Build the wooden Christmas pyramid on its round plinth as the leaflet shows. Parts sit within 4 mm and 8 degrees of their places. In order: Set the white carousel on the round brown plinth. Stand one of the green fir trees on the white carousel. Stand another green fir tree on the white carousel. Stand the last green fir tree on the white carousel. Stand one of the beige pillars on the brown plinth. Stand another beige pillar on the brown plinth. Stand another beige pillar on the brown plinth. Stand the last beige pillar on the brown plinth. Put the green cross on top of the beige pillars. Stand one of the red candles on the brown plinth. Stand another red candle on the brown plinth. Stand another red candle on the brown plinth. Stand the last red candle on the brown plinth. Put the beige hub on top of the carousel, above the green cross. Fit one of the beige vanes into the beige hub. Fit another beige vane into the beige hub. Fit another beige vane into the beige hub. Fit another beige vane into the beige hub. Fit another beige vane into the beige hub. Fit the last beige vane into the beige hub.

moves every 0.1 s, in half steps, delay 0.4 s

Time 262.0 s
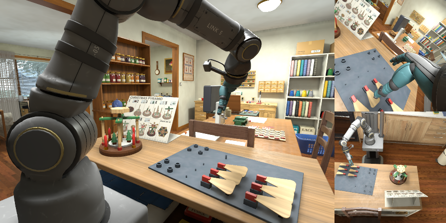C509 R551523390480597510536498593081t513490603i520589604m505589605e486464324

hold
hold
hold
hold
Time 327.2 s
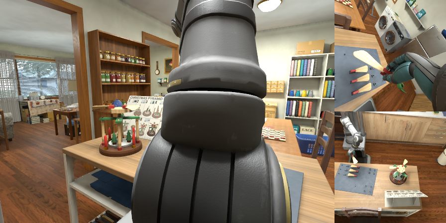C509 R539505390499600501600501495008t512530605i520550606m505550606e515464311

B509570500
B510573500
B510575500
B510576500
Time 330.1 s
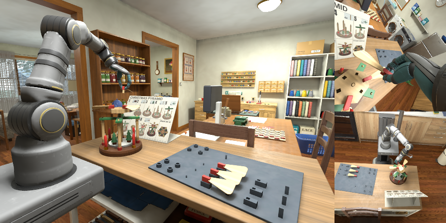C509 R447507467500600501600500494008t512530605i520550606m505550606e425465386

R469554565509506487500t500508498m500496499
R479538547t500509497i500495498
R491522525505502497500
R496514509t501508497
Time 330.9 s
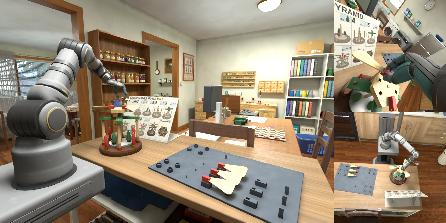C509 R439522485511599509599490488008t512530605i520550605m505551606e422476404

hold
hold
hold
hold
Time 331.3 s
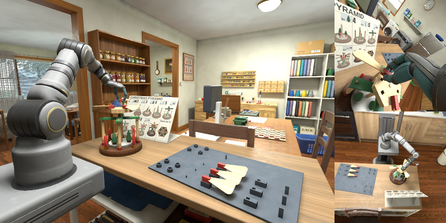C509 R439523485511599509599490488008t512529605i520550605m505550606e422476404

hold
R502500498502498500500
R504502499506496501500
R505502497508496502500
R505502497507496504500
R504506499
R504508499
R502512500
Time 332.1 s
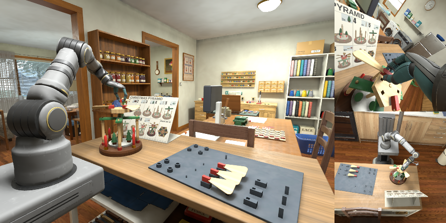C509 R439524485511599511599490489008t512529605i520550605m505550606e423474402

R502514498
R502514498
R502512498
R502512500
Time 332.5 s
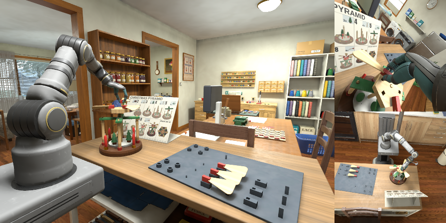C509 R440525485510599513599492490008t512529605i520550605m505550606e423473401

R502512500
R500514500
R502512498
R502510498t502507498m500496498
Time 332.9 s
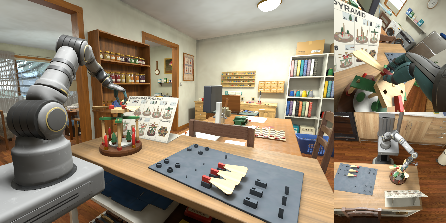C509 R440527485510599513599492490008t512529605i520550605m505550606e423474402

R502506498
hold
hold
hold
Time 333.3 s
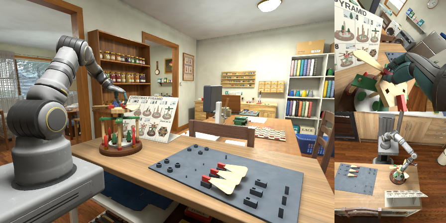C509 R440530485510599513599492490008t512529605i520550605m506550606e423474402

Rt501506499i500498499m500498499
Rt500502500i500499500m500499500
Rt500499500i500501500m500501500
Rt500499500i500501500m500501500
Rt500498500i500502500m500502500
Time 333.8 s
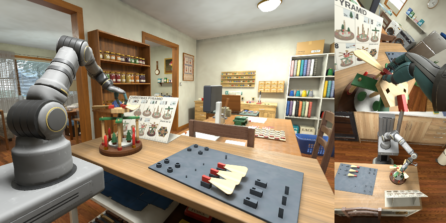C509 R439530485510599513599492490008t513529605i520550605m506550605e423474402

Rt500497500i500503500m500503500
Rt500496500i500504500m500503500
Ri500501500
hold
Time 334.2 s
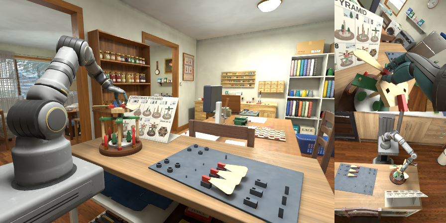C509 R439530485510599513599492490011t513528605i520551605m506551606e423474402

hold
hold
hold
R502484500
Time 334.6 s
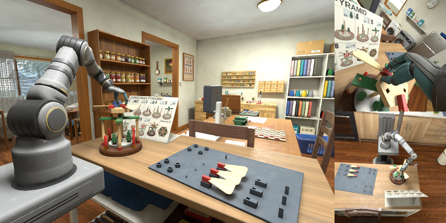C509 R439530485510599513599492490018t513524605i520554605m506554606e423474402

R502466498
R507442495
R519430487500498500500i500501500m500501500
R549432469500494500500t500498499i500503500m500502499
R581448449498490500500
R607474432498484502500
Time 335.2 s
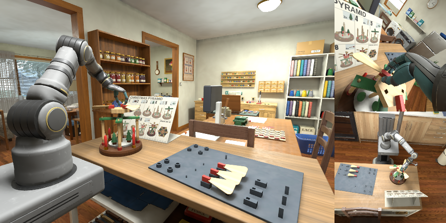C509 R440526484510599513599492490018t513524605i520554605m506554606e423473401

R617500423496478501500
R620518422496474501500
R620530422496472501500
R617534423495472503500
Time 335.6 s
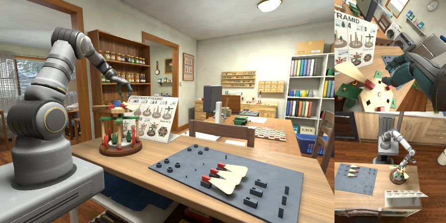C509 R453516476508599513600492497022t512522604i520556605m506556605e425467392

R619536424495472503500
R619534424495472503500
R619534424496472501500
R617534423496472501500
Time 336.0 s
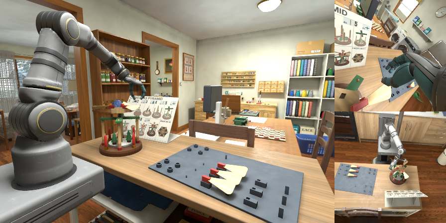C509 R470520464506599512599493511022t512522604i520557605m506556605e426462377

R617536423496472499500
R617536423496472499500
R619536426496472499500
R617536425494472501500
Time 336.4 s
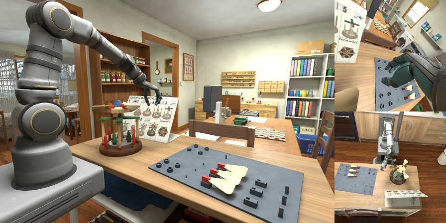C509 R492527450502600510595495530022t512522604i520557605m506556605e426460371

R619534426494472499500
R617534423494470499500
R617536423496470499500e587526483
R617538423496470499500e597536472
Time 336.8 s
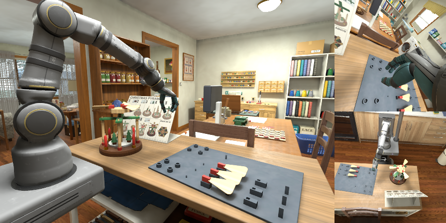C509 R509533438500600508590496543022t512522604i520557605m506556605e432461371

R617540425496470499500e601544465
R614546427495472497500e601556463
R608558430495472497500e599566463
R596576436496474497500
